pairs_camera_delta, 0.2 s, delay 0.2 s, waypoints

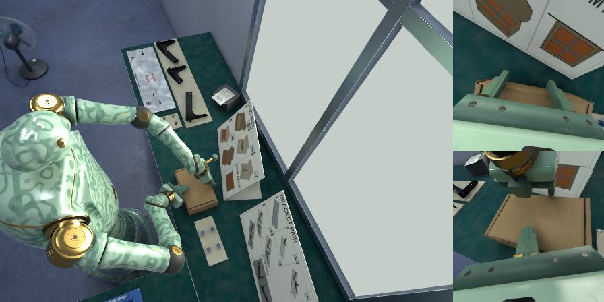R -191 174 1374, 50 -23 84, 73 63 -27, 0. L -78 126 1442, 30 33 89, 37 82 -43, 79. Base. Camera 2177, 9 -49 -87

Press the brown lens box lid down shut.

R: position x=-3 y=+4 z=+9 rotation rx=-0.1 ry=-0.1 rz=+0.0 grip=+1 | L: position x=-1 y=+1 z=+1 rotation rx=+0.1 ry=+0.0 rz=+0.2 grip=+1 | base forward=+0 left=+0 turn_left=+0.0
